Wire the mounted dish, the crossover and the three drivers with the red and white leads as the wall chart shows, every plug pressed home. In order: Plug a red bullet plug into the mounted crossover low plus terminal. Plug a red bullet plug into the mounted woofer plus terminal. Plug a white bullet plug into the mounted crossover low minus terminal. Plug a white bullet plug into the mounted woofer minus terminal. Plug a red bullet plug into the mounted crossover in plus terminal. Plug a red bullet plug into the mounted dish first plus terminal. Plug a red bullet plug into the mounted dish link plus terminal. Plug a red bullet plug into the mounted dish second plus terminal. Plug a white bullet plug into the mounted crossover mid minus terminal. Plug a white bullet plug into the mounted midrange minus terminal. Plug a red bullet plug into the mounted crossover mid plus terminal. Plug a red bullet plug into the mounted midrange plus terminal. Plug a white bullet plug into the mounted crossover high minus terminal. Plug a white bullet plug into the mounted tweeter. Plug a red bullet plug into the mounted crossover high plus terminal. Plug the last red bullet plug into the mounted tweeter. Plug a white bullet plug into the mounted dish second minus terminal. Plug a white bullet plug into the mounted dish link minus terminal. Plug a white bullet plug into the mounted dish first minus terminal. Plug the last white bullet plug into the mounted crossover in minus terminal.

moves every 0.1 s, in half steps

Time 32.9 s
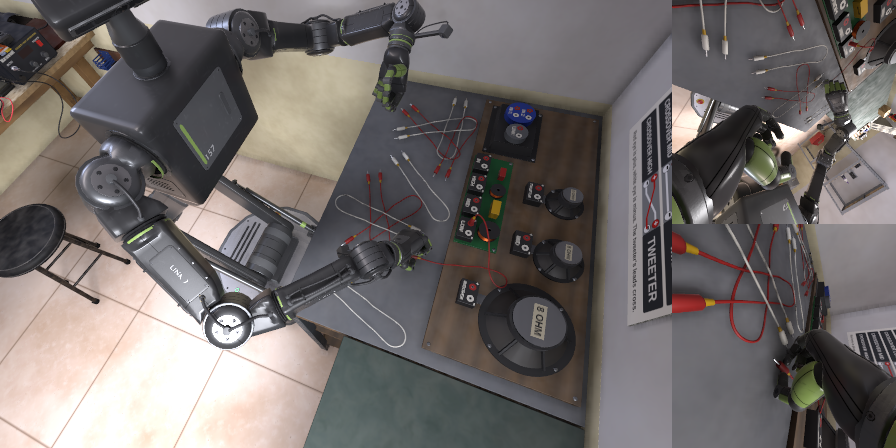C563 R534706326547586483541496591003t517534606i519559607m507543574r490540566l478539559e436661280 L518648407455490411492401515011t517472606i517435608m506456574r490460566l479461559e473656484

Rt501502500i500495500
Rt501503500i500496500
R495510496t501499500i500500501
Rt501501499i500498499m500500499r500500499
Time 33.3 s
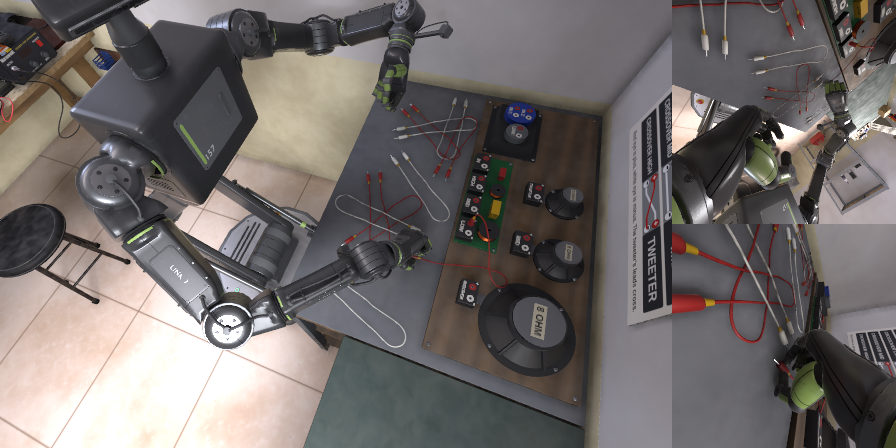C563 R534706326547587483541496591001t517534606i519558607m507543574r490540566l478539559e437661280 L518648407455490411492401515011t517472606i517435608m506456574r490460566l479461559e473656484

Rt501505497i501495497m500500497r500500497l501500498
Rt501507497i501493497
R495506496499500504500m500500497r500500497l501500497
R495498496499498513500i501493498m500500497r500500497
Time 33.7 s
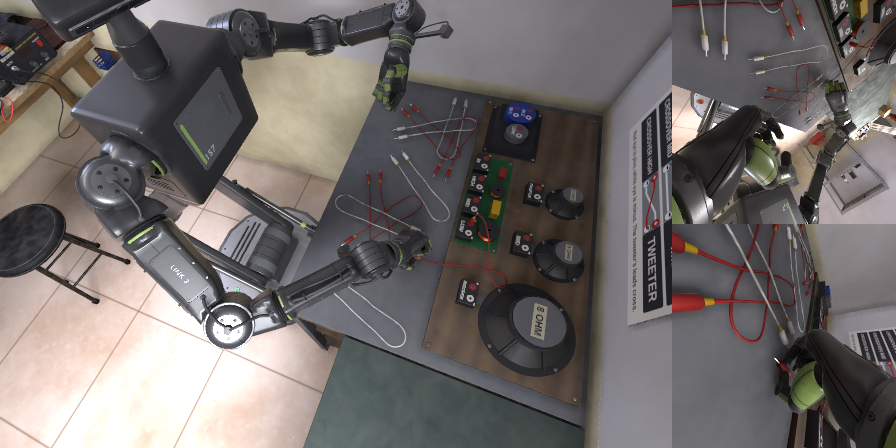C563 R534706326546587483541497591000t517536605i519557606m507543570r490540563l479539556e437661280 L518648407455490411492401515011t517472606i517435608m506456574r490460566l479461559e473656484

R499484493501496524500t501506498m500500497r500500497l500500498
R504456491505492536500i501492497m500500497r500500497l500500498
R508426490510490545500i501493497m500500497r500500497l500501498
R508398486514484545500t501507497i501492496m500500497l500501498
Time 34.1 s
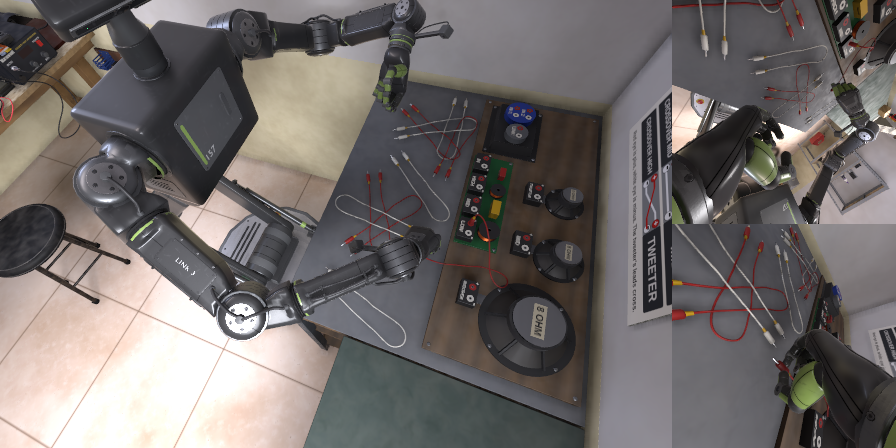C563 R535696324520597489535503594000t517536605i519556608m507543566r490540559l479540554e447652282 L518648407455490411492401515011t517472606i517435608m506456574r490460566l479461559e473656484

R505382483520478536500m500500497r500501497l500501498
R501378477526474521500l500501498
R496386468530470506500m500501498
R487420458531468487500r499501499l500501499
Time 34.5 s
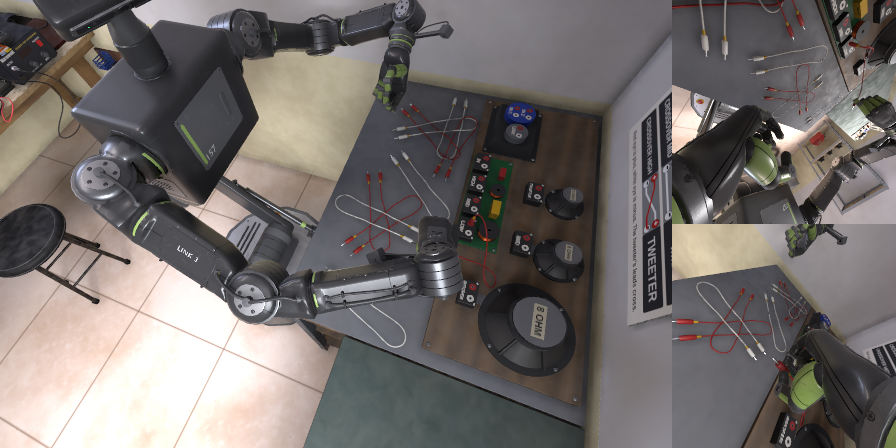C563 R535672320509599511515487598000t517536605i519556608m507544563r490541557l478541551e457637287 L518648407455490411492401515011t517472606i517435608m506456574r490460566l479461559e472656485

R477464456529466471500
R468518457521468463500e462534465
R466558462511472461500m500501500r500502499
R465588469502474462500
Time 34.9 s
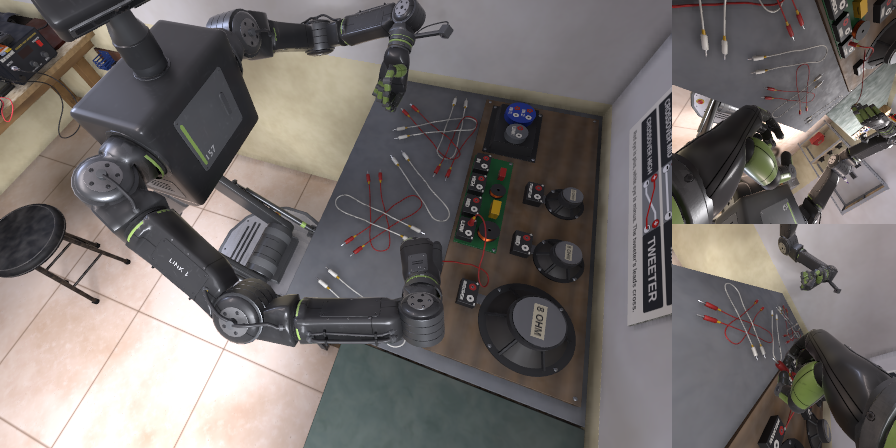C563 R529677312530591529488474596000t517536605i519556608m507545563r490543556l478542551e450643280 L518648407455490411492401515011t517472606i517435608m506456574r490460566l479461559e472656485

R466600473495472464500t501504499i501495497
R469606476483470467500t501502500i501497498
R471602482473470472500r500500501
R478572489473476481500t500503499
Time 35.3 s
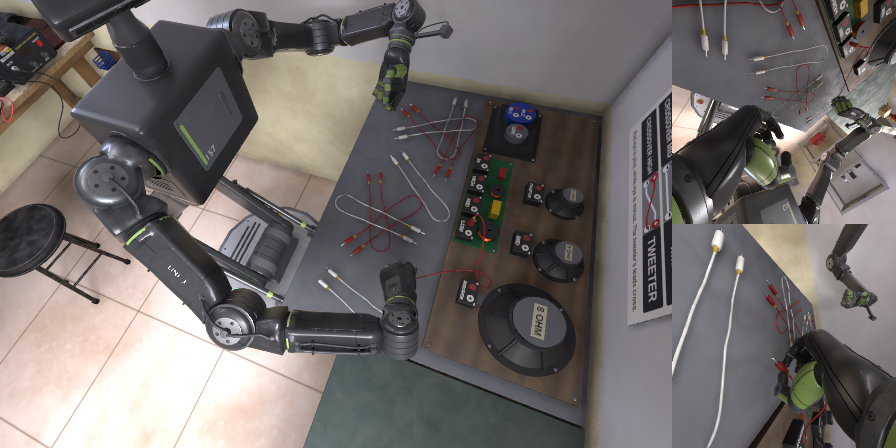C563 R524699308544586525463492593001t518535606i519556608m507545563r490543556l478542551e442653279 L518648407455490411492401515011t517472606i517435608m506456574r490460566l479461559e472656485

R490538494478484489500m500499501l501500501
R496518499
R497518501496498500500
R498516499r500499500
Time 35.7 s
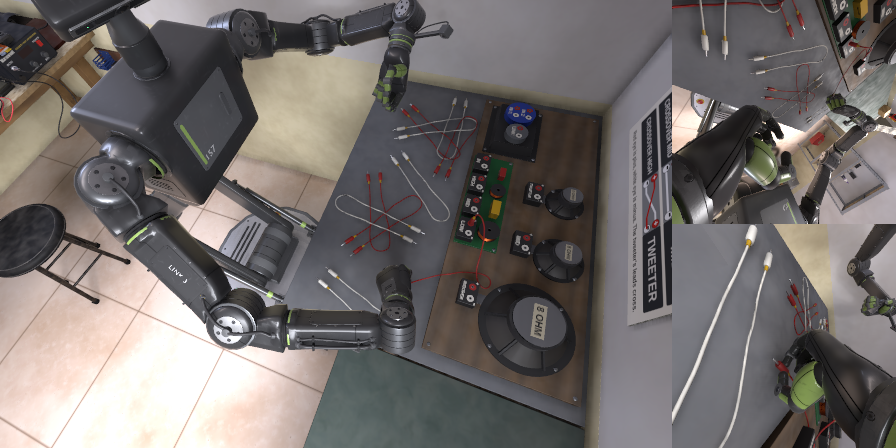C563 R523704307545587521458500591000t517535606i519557608m507544564r490543557l479542552e442655279 L518648407455490411492401515011t517472606i517435608m506456574r490460566l479461559e472656485

R498510499l500499500
hold
hold
hold
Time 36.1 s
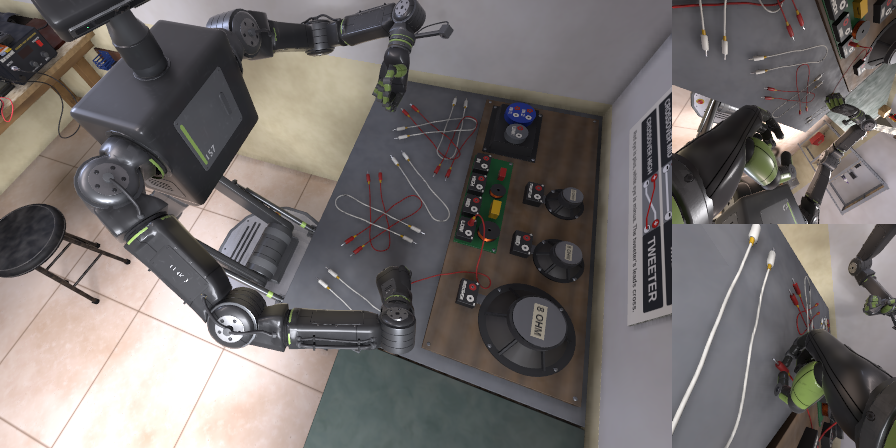C563 R523705307545587521458500591000t517535606i519557608m507544564r490542557l478541552e442655280 L518648407455490411492401515011t517472606i517435608m506456574r490460566l479461559e472656485

R499500497t500501499i500498499
Rt500499500i500499500
Rt500498500i500502500
R498496499t500496500i500504500
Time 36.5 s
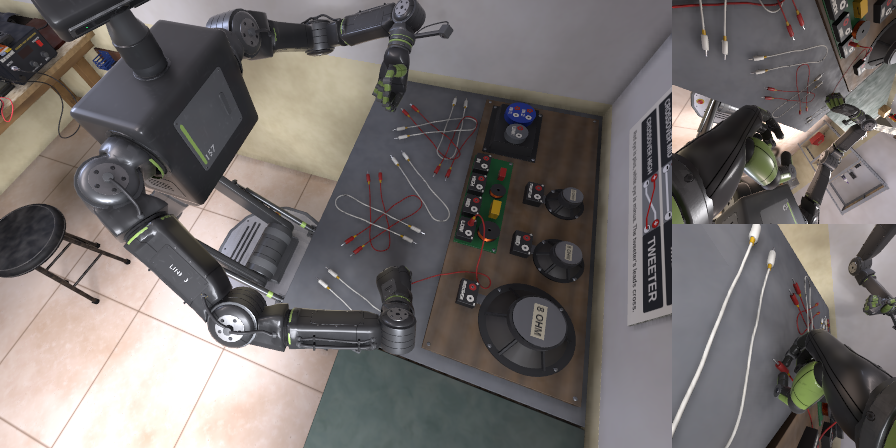C563 R523705307545587521458500591003t517533606i519558607m507544564r490542557l478541552e442655280 L518648407455490411492401515011t517472606i517435608m506456574r490460566l479461559e472656485

R496480499t500493500i499509500m500500503r500500502l500500502
R496460500t500495500m500499506r500500504l500500503e496484483
R498446499t500499500i499504500m500500506r500499503l500499503
R497444501m500500506r500497504l501498504
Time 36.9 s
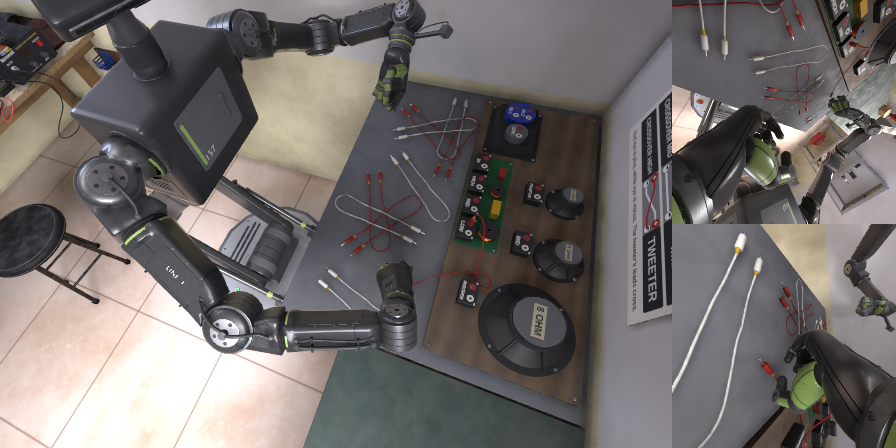C563 R523697307545587521458500591012t517528606i518565607m507544570r490541561l478540555e442653277 L518648407455490411492401515011t517472606i517435608m506456574r490460566l479461559e473656485

R498458499r500498504
R498478499m499500503l501499503
R498492499r500500502
Rm500500501r500500502l500500502
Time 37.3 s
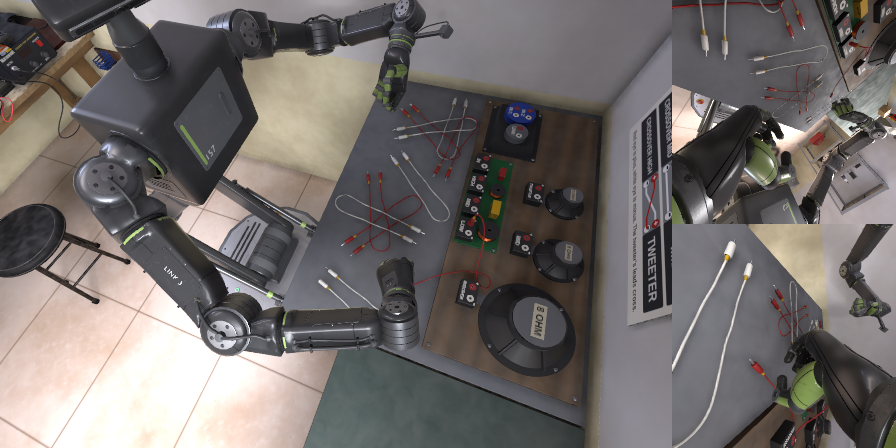C563 R523693307545587521458500591011t517529606i518565607m506544574r490540564l479539558e442651276 L518648407455490411492401515011t517472606i517435608m506456574r490460566l479461559e472656485

hold
hold
hold
R485484494500504500500 L501506477498508488500
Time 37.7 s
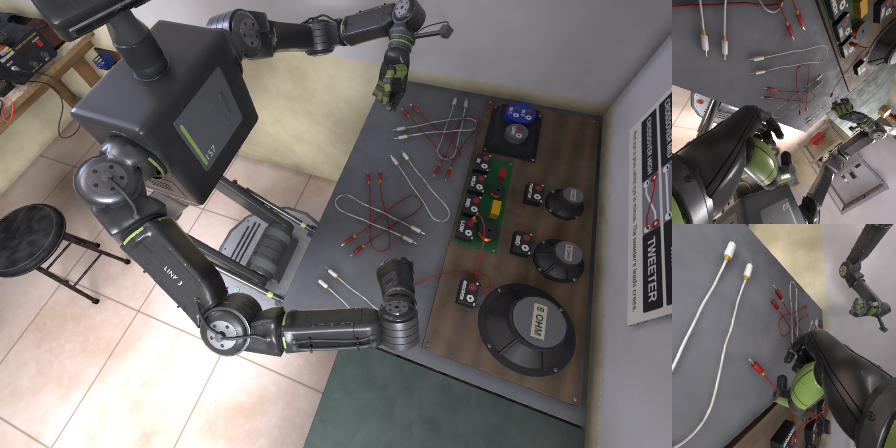C563 R523693307545587521459500591011t517529606i518565607m506544574r490540566l479539559e442651276 L518648407454491411491401515011t517472606i517435608m506456574r490460566l479461559e472656485

R472466489499510502500 L507516451497518475500
R454444479499516504500 L514528417494526461500
R440426473499522504500 L517536393493532452500
R428416471498526506500 L519540378491536447500
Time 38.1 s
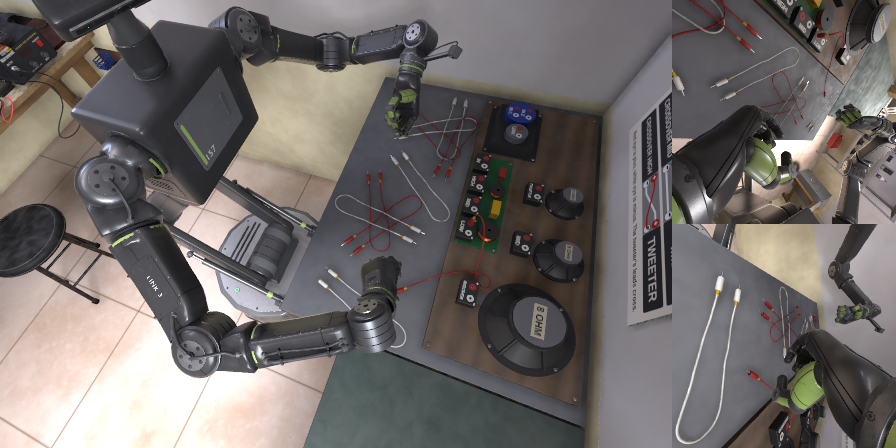C563 R513680302546588513471501596011t517529606i518565607m506544574r490540566l479539560e431650268 L521655389436503423467409524011t517472606i517435608m506456574r490460566l479461559e481661472

R424412469496528505500 L519540374492538445500
R423410471494528504500e430458448 L519540372492538445500
R425408472491530505500 L519540372492536445500
R425408472488532504500 L518542371490536444500
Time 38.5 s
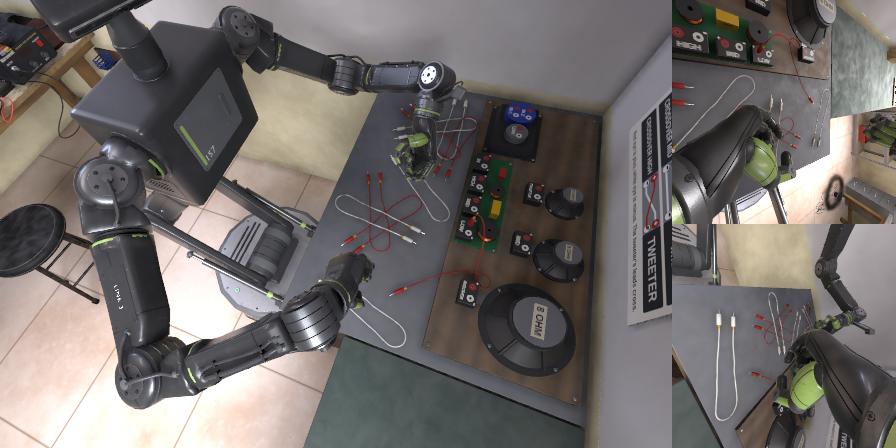C563 R497661295544590497493506600011t517529606i518565607m506544574r490540566l479539560e416642256 L525665362422527443444429543011t517472606i517435608m506456574r490460566l479461559e492663449

R424410474487532501500 L517542373490536444500
R424410474487532501500 L516540379492536445500
R428412475487532501500 L515540383493536443500
R445432482488526502500 L514538391490536444500
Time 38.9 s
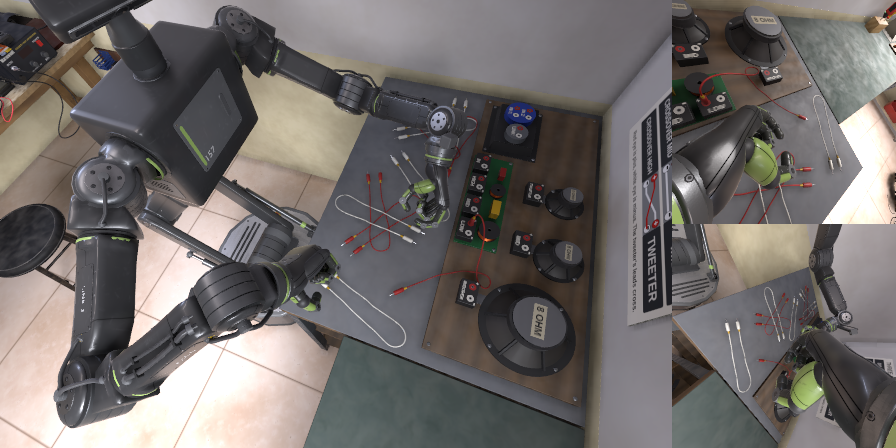C563 R482643288541588478517517597011t517529606i518565607m506544574r490540566l479539560e403631250 L528675337426555463436457564011t517472606i517435608m506456574r490460566l479461559e497660427

R461454489491518501500 L513538398490536444500
R483478495496510500500 L511538409490536444500
R496492500 L509536419490536444500
L505536433490536444500
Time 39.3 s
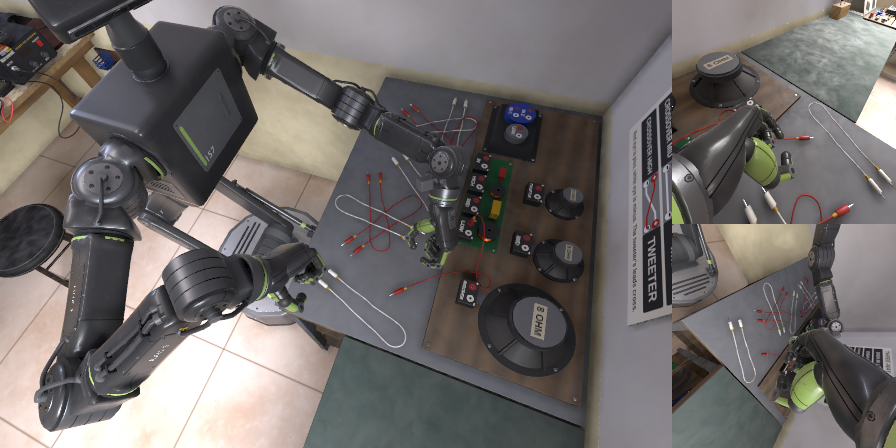C563 R478639287539588473523520595011t517529606i518565607m506544574r490540566l479539560e400628249 L531684318444580476446487583011t517472606i517435608m506456574r490460566l479461559e497655409

L504532448491534447500
L500524468492526460500
L500514483493516474500
L500508496497508486500
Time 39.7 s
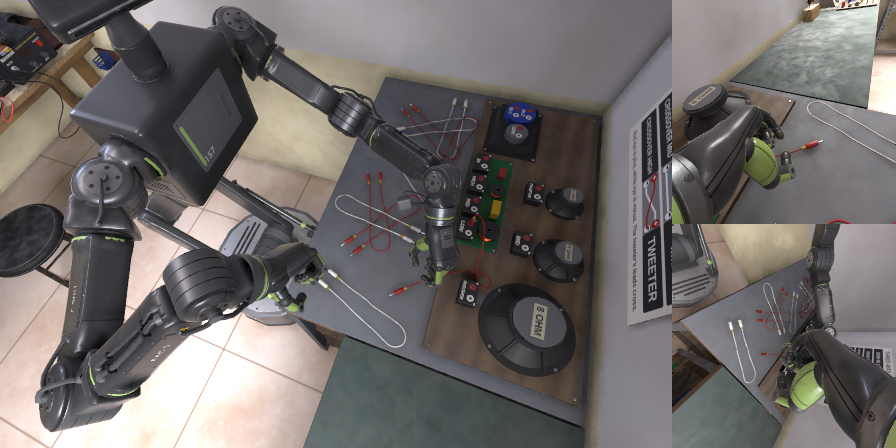C563 R478639287539588473523520595011t517529606i518565607m506544574r490540566l479539560e400628249 L532689311463591481460503592011t517472606i517435608m506456574r490460566l479461559e496654403

L498502499
L497498501499500497500
hold
L499498502500500500500
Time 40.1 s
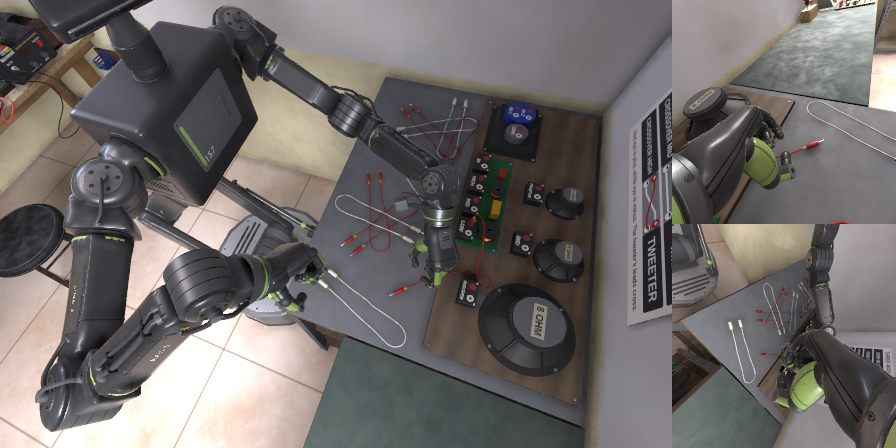C563 R478639287539588473523520595011t517529606i518565607m506544574r490540566l479539560e400628249 L532689311464591481460504592011t517472606i517435608m506456574r490460566l479461559e495654403

hold
hold
L499496504
hold
hold
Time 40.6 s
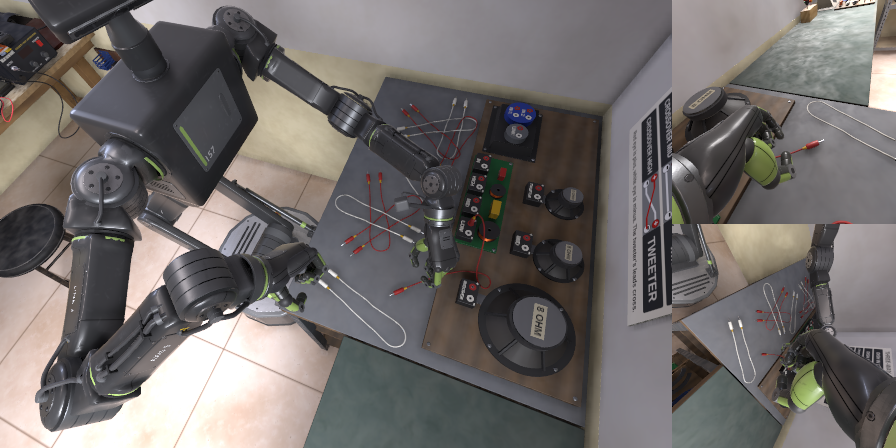C563 R478639287539588473523520595011t517529606i518565607m506544574r490540566l479539560e400628249 L532689311464591481461504592011t517472606i517435608m506456574r490460566l479461559e495654403

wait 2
R499496504 L500498504
R500496506
L500498504
hold
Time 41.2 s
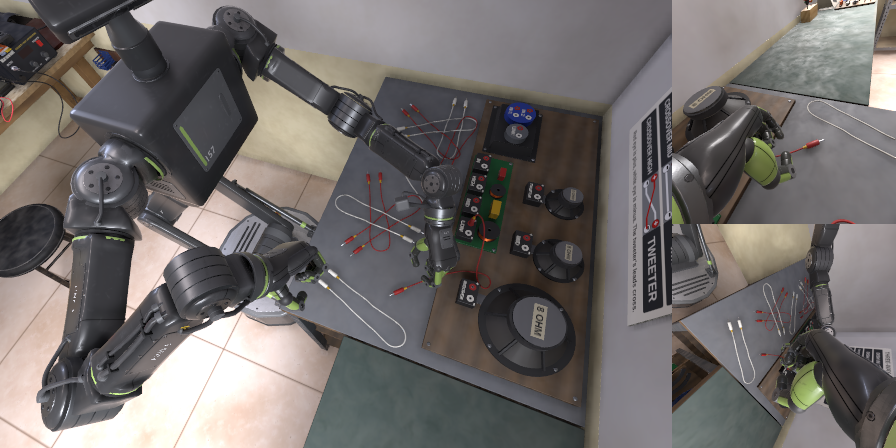C563 R479639287539588473523520595011t517529606i518565607m506544574r490540566l479539560e400628249 L533690311464591481460504592011t517472606i517435608m506456574r490460566l479461559e495654403

hold
hold
L480514490
L463532479
L454542470
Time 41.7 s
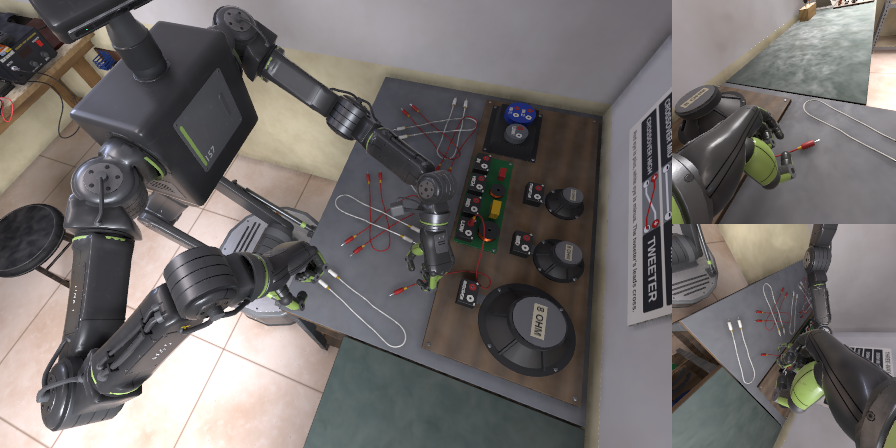C563 R479639287539588473523520595011t517529606i518565607m506544574r490540566l479539560e400628249 L529693309464591481460504592011t517472606i517435608m506456574r490460566l479461559e494656402

L457540472498498499500e484516491
L471538482e494506498
L485534494e501500498
L496532500e501498496
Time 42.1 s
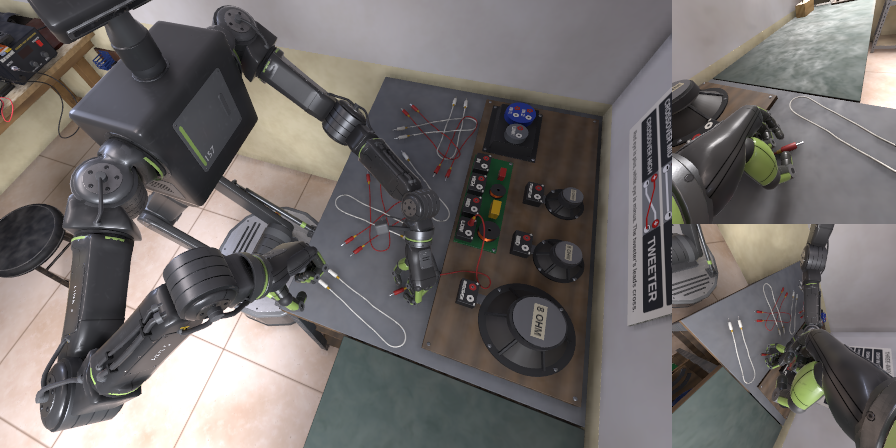C563 R478639287539588473523520595011t517529606i518565607m506544574r490540566l479539560e400628249 L523702304464591480460504591011t517472606i517435608m506456574r490460566l479461559e492658401

L499528504t501495500i501505500e498500495
L499518502e498498495
L497520503t499496501i501505500e500500496
Li500505500
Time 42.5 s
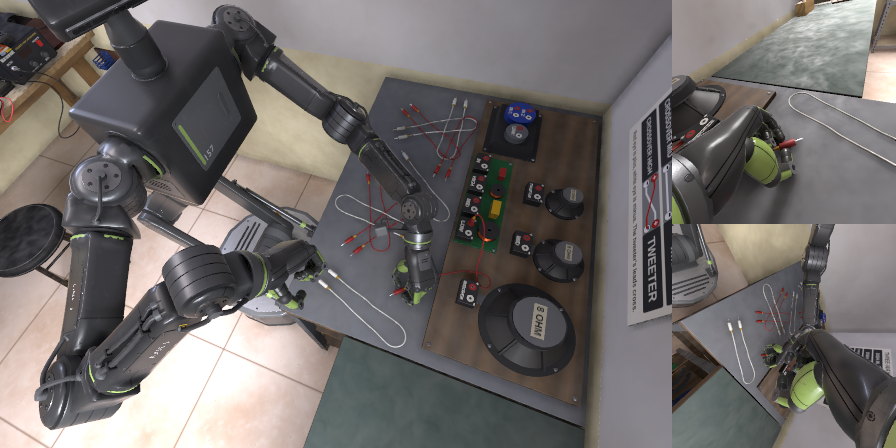C563 R478639288539588473523520595011t517529606i518565607m506544574r490540566l479539560e400627249 L523704304465591479460505591005t519468605i518439608m506456574r490460566l479461559e492657401

hold
Lt498498502i500505501
Lt498497502i500504501
Li500505500
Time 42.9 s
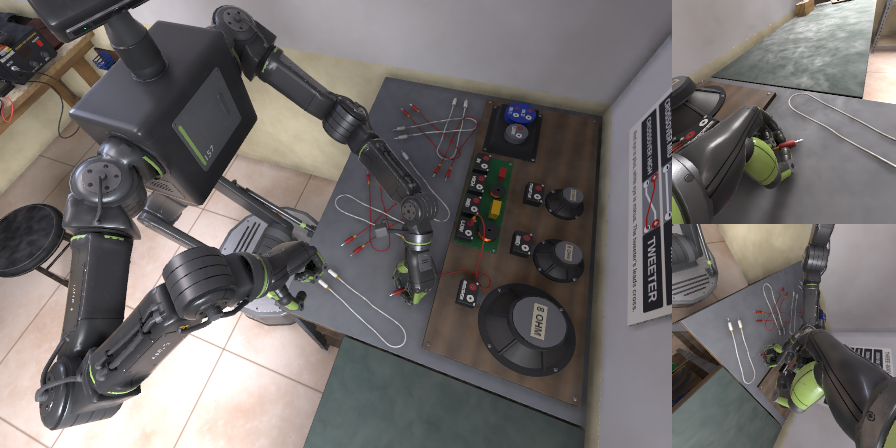C563 R478639287539588473523520595011t517529606i518565607m506544574r490540566l479539560e400628249 L523704303465591479460505591002t519466605i518443608m506456574r490460566l479461559e492657400

Lt498500500i500501499
Lt499497499i501504497m500500498r500499498l500500498
Lt499494498i501507496m500500497r500500497
L498514506500500500500t499494498m500500497l501500497
